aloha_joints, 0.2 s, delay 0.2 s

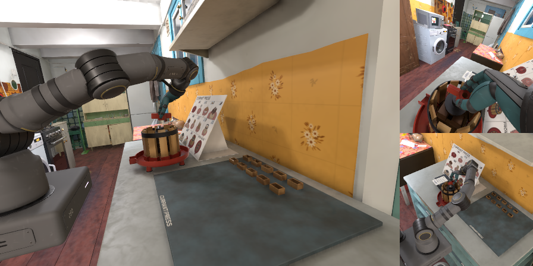R joints 18 65 80 64 -20 82 -37, 443 261 205, -47 1 -88, 2 100 0, 19, tips 12 24 104, 18 54 105, 3 56 106. Torso joints 560. Base. Camera 353 -520 282, 30 93 -20, 94 -32 -8
[0.317, 1.138, 1.403, 1.118, -0.347, 1.437, -0.643, 0.23, 0.012, 0.024, 0.104, 0.018, 0.054, 0.105, 0.003, 0.056, 0.106, 0.560, 0.000, 0.000, 0.000]

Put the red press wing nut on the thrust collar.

[0.163, 1.206, 1.376, 0.975, -0.373, 1.565, -0.778, 0.05, 0.015, 0.043, 0.098, 0.017, 0.043, 0.101, 0.004, 0.048, 0.102, 0.561, 0.000, 0.000, 0.000]
